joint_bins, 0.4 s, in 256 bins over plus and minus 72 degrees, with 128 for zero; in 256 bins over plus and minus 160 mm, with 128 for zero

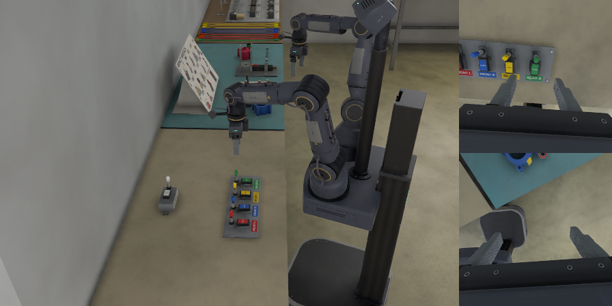R joints -12 3 -27 89 -18 83 -14, 377 -389 246, 0 0 -100, 0 -100 0, 110. L joints -6 9 1 102 -21 73 34, 403 239 188, 0 0 -100, 35 -94 0, 60. Torso joints 497. Base. Camera -231 1576 1177, 37 -74 -57, -90 -43 -3

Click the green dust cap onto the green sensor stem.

128 128 128 128 128 128 128 255 126 125 129 124 129 136 128 140 128 128 128 128
